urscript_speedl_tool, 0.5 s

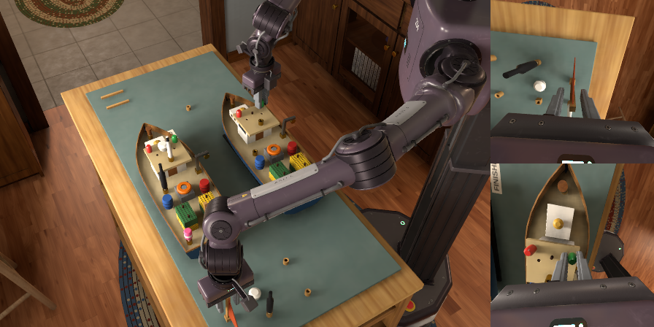R 36 965 1097, 0 100 0, 72 0 70, 15. L -52 1035 502, 0 100 1, -87 0 -50, 30. Base. Camera 1135, -1 75 66, 100 1 0

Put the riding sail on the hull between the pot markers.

speedl(in_tool([0.001, -0.001, 0.009, 0.00, 0.00, 0.00]), a=5) # right
rq_move(235) # right
speedl(in_tool([0.000, 0.000, 0.050, 0.00, 0.00, 0.00]), a=5) # left
rq_move(186) # left
set_base([0.000, 0.000, 0.000])
